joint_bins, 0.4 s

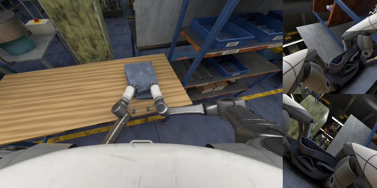R joints 38 41 -92 100 -58 -69 120, 578 -65 89, 74 19 -64, 63 16 76, 10, tips 15 28 135, 26 54 136, 7 55 137, -11 52 131. L joints -7 6 -30 100 -51 -6 53, 561 36 89, 70 -31 -64, -59 25 -77, 8, tips 15 -31 136, 26 -55 136, 8 -56 137, -11 -52 132. Torso joints 809. Base. Head 0 57. Camera 125 0 694, 54 0 -84, 0 -100 0

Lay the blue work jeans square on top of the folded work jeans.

127 127 128 128 127 128 128 0 128 128 128 128 128 128 128 128 128 128 128 128 126 128 129 128 128 130 128 0 128 128 128 128 128 128 128 128 128 128 128 128 128 128 128 128 128 128
